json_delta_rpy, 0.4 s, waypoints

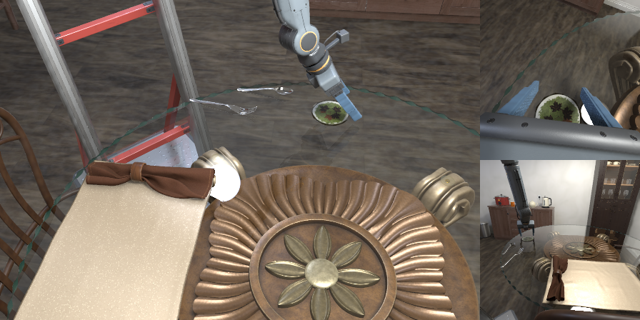R 559 407 785, 26 50 -82, 89 -46 0, 96. Camera 1199 -381 1603, -58 38 -73, 58 81 -4

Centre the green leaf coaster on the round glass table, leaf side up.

{"arm": {"position": {"x": -17.7, "y": -44.7, "z": 5.1}, "rotation": {"roll": 0.0, "pitch": 0.0, "yaw": -0.6}, "grip": 1.00}}
